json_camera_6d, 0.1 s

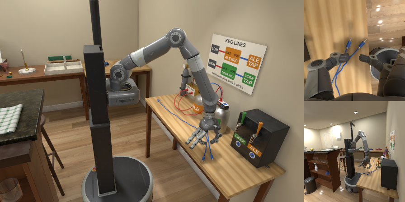R 346 262 1143, 4 97 23, -97 9 -21, 24, tips 0 -25 157, 30 125 157, 0 23 160, -30 125 157. Base. Camera 1610, 4 -88 -47
{"arm": {"position": [0.346, 0.262, 1.143], "rotation": [0.228, 0.219, -0.949, -0.973, 0.089, -0.213], "gripper": 0.024, "thumb": [0.000, -0.025, 0.157], "index": [0.030, 0.125, 0.157], "middle": [0.000, 0.023, 0.160], "ring": [-0.030, 0.125, 0.157]}, "base": [0.000, 0.000, 0.000]}

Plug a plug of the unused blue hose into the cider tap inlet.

{"arm": {"position": [0.339, 0.264, 1.145], "rotation": [0.111, 0.252, -0.961, -0.993, -0.002, -0.115], "gripper": 0.025, "thumb": [0.000, -0.026, 0.158], "index": [0.030, 0.125, 0.156], "middle": [0.000, 0.023, 0.160], "ring": [-0.030, 0.125, 0.156]}, "base": [0.000, 0.000, 0.000]}
